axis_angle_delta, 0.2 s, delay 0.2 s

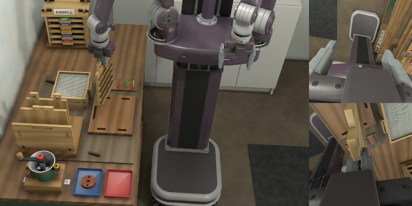R 147 -426 269, -13 3 -99, -23 -97 0, 9. L 273 86 413, 0 0 -100, 0 -100 0, 94. Base. Camera 1491 -186 1457, -69 -1 -72, -5 100 3

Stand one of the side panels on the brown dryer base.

right position: -1.9 2.2 -0.4; rotation: 0.01 0.00 -1.00 36.1; gripper: 0.0
left position: 0.0 0.0 0.0; rotation: -0.91 -0.42 0.02 0.1
base: 0.0 0.0 0.0
